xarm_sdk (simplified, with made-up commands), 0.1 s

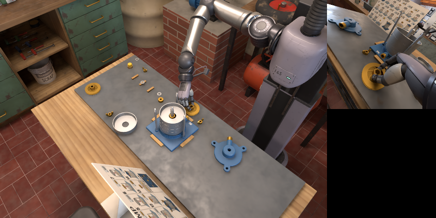R 392 -232 896, -9 37 -93, 95 31 3, 8, tips 14 23 104, 13 51 106, 5 37 57, -9 34 51. Base. Camera 937 213 1755, -41 -47 -78, -73 68 -3
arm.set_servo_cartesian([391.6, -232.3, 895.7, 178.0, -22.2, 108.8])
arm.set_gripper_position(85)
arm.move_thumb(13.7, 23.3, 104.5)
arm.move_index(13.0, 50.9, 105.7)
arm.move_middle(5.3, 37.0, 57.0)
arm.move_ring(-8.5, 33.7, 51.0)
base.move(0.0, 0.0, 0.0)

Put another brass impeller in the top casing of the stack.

arm.set_servo_cartesian([391.4, -231.9, 896.3, 178.0, -22.1, 108.9])
arm.set_gripper_position(0)
arm.move_thumb(13.6, 36.0, 101.1)
arm.move_index(14.9, 38.2, 100.9)
arm.move_middle(5.3, 37.0, 54.9)
arm.move_ring(-8.5, 34.7, 48.5)
base.move(0.0, -0.2, 0.0)
